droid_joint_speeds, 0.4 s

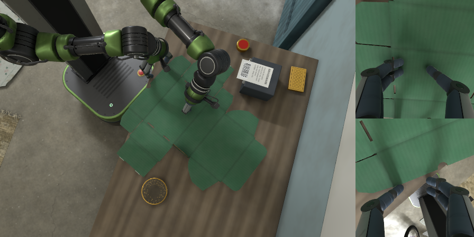R joints -40 2 99 17 -72 142, 404 68 26, 2 -13 -99, -26 -96 12, 46, tips 0 -32 146, 12 31 147, -12 32 147. L joints -10 23 68 39 -84 98, 597 59 19, 2 0 -100, 0 -100 0, 46, tips 0 33 145, 12 -31 146, -12 -30 146. Torso joints 664. Base. Camera 717 -168 929, -14 15 -98, 76 65 -1

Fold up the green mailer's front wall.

[0.00, -0.01, 0.01, 0.00, 0.01, 0.01, 0.63, 0.000, 0.000, 0.000, 0.000, 0.000, 0.000, 0.000, 0.000, 0.000, 0.00, 0.00, 0.00, 0.00, 0.00, 0.00, 0.61, 0.000, 0.000, 0.000, 0.000, 0.000, 0.000, 0.000, -0.003, 0.001, 0.000, 0.000, 0.000, 0.000]
